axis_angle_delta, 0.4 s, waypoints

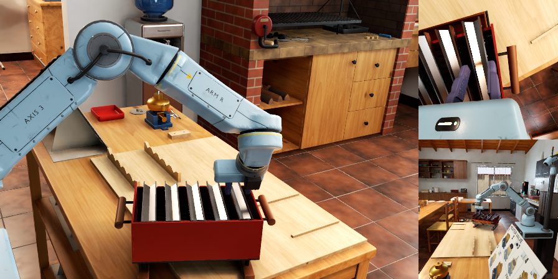R 665 -58 163, 20 43 -88, 92 -40 1, 34. Base. Camera 123 -796 657, 47 79 -38, 87 -50 4

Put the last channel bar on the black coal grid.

position: -3.3 0.3 5.6
